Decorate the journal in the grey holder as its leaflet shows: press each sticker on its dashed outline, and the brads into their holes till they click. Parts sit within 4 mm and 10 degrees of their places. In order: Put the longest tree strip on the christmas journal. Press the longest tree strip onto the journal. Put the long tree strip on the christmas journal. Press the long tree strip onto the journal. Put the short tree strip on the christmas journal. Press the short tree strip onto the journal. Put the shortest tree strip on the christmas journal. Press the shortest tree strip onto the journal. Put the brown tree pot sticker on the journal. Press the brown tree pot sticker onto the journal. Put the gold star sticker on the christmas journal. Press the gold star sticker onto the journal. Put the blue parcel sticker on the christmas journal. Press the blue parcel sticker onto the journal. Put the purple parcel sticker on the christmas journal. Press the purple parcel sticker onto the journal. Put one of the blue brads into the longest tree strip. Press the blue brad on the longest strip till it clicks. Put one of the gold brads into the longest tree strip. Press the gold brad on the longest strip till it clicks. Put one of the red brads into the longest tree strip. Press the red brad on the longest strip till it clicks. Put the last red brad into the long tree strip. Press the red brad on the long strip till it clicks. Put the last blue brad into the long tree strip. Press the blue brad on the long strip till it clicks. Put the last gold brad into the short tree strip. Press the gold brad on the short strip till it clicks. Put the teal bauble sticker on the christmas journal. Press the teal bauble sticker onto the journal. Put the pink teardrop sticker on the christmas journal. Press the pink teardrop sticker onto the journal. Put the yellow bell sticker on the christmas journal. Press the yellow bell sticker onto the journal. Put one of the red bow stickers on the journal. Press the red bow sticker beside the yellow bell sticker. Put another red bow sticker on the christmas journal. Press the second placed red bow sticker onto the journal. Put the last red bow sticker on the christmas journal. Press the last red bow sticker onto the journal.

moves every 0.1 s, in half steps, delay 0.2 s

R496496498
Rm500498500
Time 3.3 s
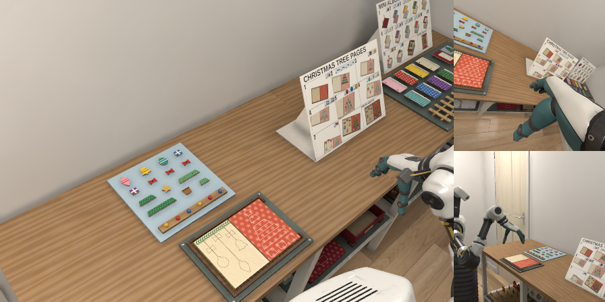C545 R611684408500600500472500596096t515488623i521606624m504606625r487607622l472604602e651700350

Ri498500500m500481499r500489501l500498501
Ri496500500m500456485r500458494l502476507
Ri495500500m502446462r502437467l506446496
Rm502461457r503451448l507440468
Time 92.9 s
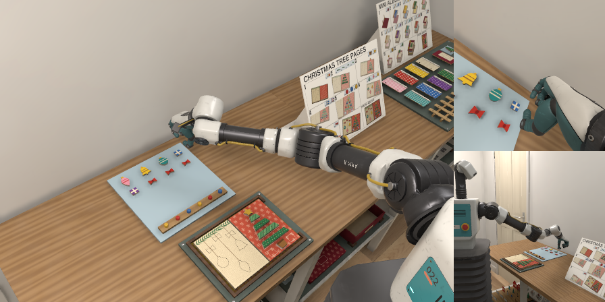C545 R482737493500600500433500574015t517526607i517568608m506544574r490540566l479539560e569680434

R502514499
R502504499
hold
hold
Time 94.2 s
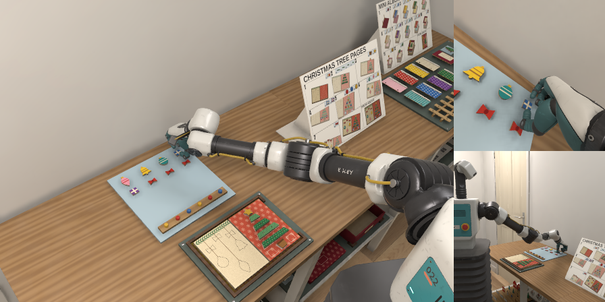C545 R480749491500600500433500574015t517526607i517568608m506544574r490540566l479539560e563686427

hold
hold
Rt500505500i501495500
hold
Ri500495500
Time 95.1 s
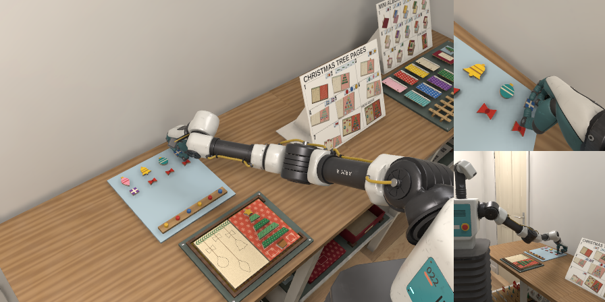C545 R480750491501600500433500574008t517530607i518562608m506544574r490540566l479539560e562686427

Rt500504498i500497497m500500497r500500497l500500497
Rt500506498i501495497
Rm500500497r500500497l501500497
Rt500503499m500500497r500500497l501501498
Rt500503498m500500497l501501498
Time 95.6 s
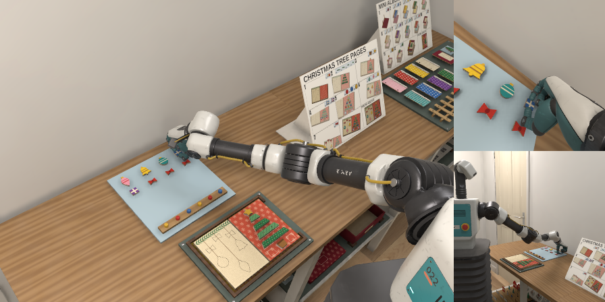C545 R480750491500600500433500574007t518531606i518562607m506544571r490540563l479539557e562686427

Rm500500497r500500497l500500498
hold
R503492497m500500497r500501497l500500498
R503482497
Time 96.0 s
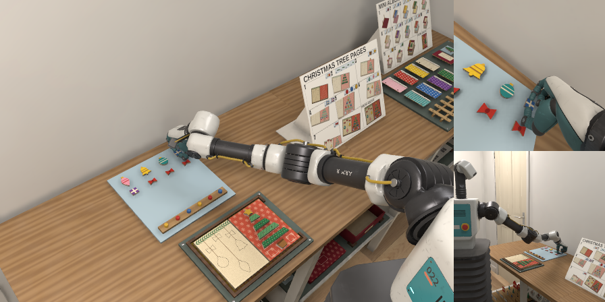C545 R480750491500600500433500574007t518531606i518562608m507544568r490540560l479540554e562686427

R503462497i501494497m500500497r500501498l500501498
R502440496
R502428477501500502500
R500426445501500504500m500501499r500501499l500501499
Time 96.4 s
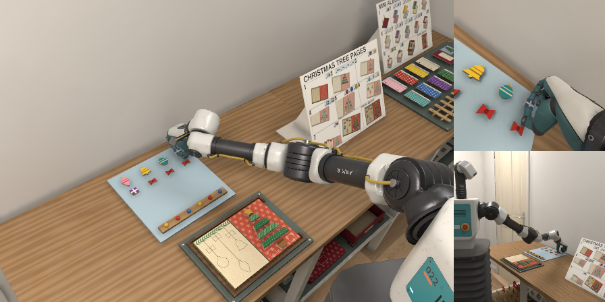C545 R480746491500600500433500574007t518531606i518562608m507544564r490541557l478541552e566684430

R501442412503500503500
R502466390504500505500
R509486376504500505500r500502499
R518496374505500506500
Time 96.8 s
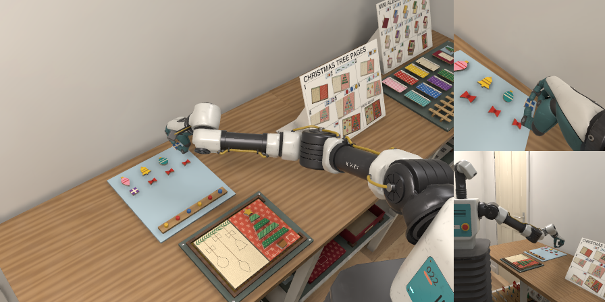C545 R480734479498600503433497574007t518531606i518562608m507545563r490542556l478542551e577681437

R526498377505500506500
R537498378505500506500
R547498383505500506500
R558500386505500506500
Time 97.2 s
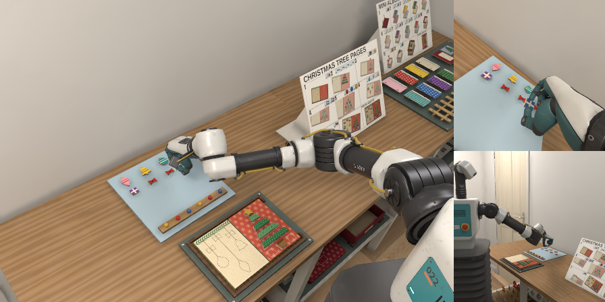C545 R483733458494600506434491574007t518531606i518562608m507545563r490543556l478542551e584683437

R568500396507500505500
R579500402507500505500
R589500410507500505500
R595500417505500506500
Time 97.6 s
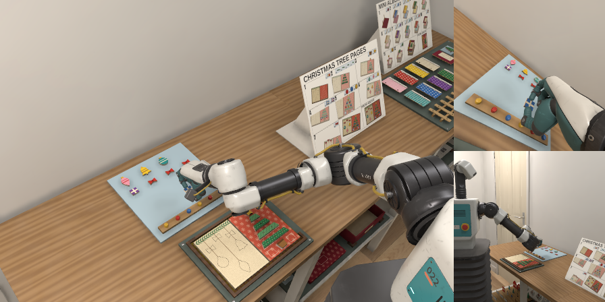C545 R495733434489599512434484574007t518531606i518562608m507545563r490543556l478542551e597694430

R602500428505500506500
R607500437507500505500
R604500446505500503500
R591500458504502502500
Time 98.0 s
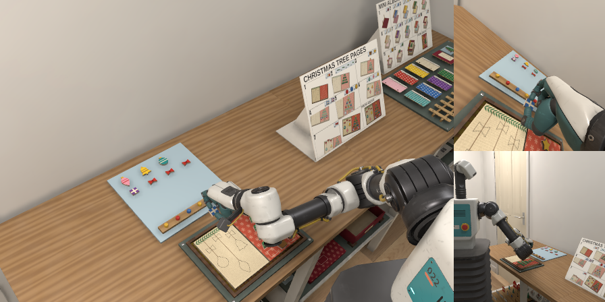C545 R512733420485598515435479573007t518531606i518562608m507545563r490543556l478542551e611701421

R570500468504500502500
R548500479
R526498488
R509500495500500500500
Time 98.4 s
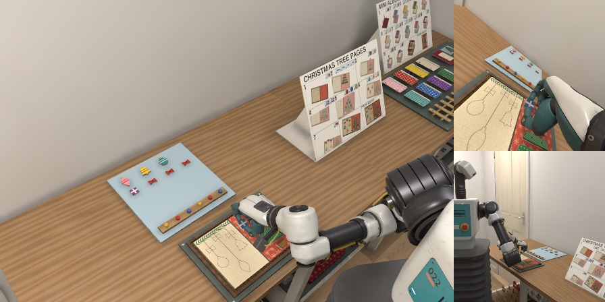C545 R531733412483597519436475572007t518531606i518562608m507545563r490543556l478542551e631703406

R500498497
hold
hold
hold
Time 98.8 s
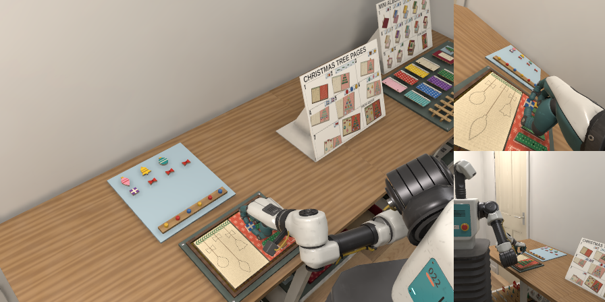C545 R534733410483597519436474572007t518531606i518562608m507545563r490543556l478542551e635703404

hold
R496500495
hold
R496500495
hold
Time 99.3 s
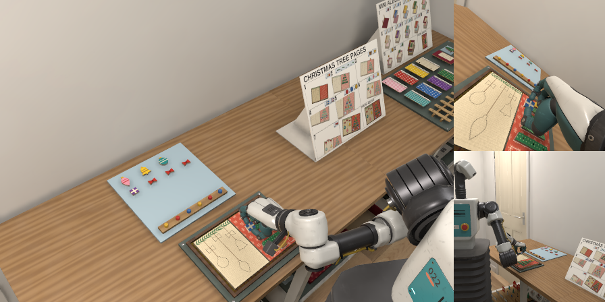C545 R534733410483597519436474572007t518531606i518562608m507545563r490543556l478542551e635703403

hold
hold
B496504500
B487511500
B477519501
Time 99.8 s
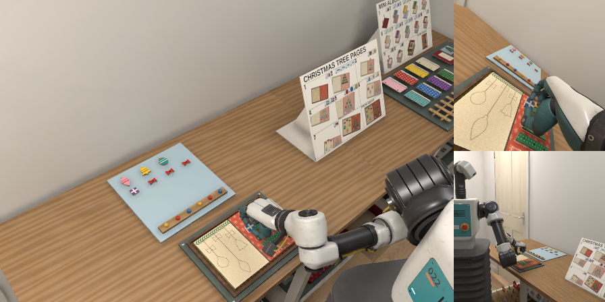C545 R534733410483597519436474572007t518531606i518562608m507545563r490543556l478542551e635703403

B472525500
B472525500
B476520500
B487511500
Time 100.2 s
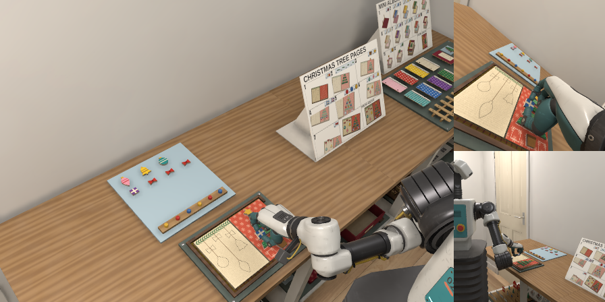C545 R543733404483597519436474572007t518531606i518562608m507545563r490543556l478542551e645704396

hold
hold
hold
hold
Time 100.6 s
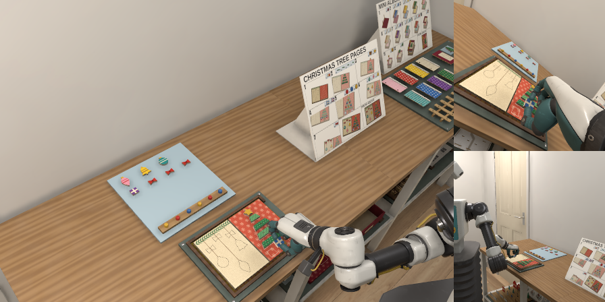C545 R551733400483597519436474572007t518531606i518562608m507545563r490543556l478542551e651704393

hold
hold
hold
hold
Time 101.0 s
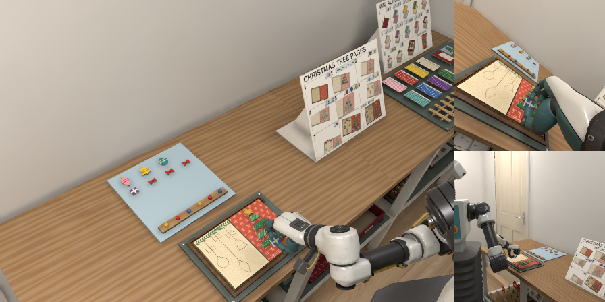C545 R551733400483597519436474572007t518531606i518562608m507545563r490543556l478542551e652703393

hold
hold
hold
R500504497
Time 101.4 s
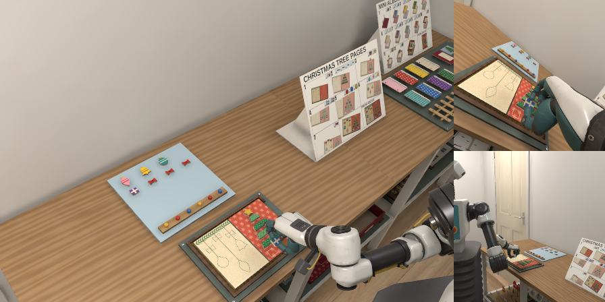C545 R551733400483597519436474572007t518531606i518562608m507545563r490543556l478542551e652703393

R500514497
R497532497
R497542497
R497536497
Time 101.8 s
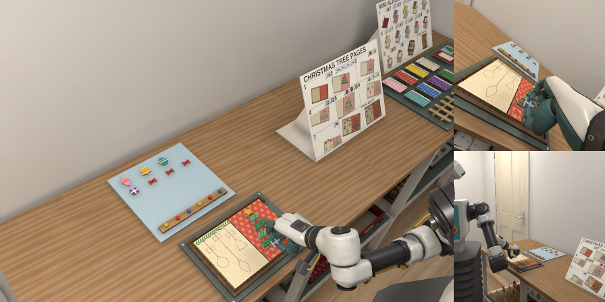C545 R551735400483597519436474572007t518531606i518562608m507545563r490543556l478542551e653704391

R500524497
R500512497
R499504498
hold
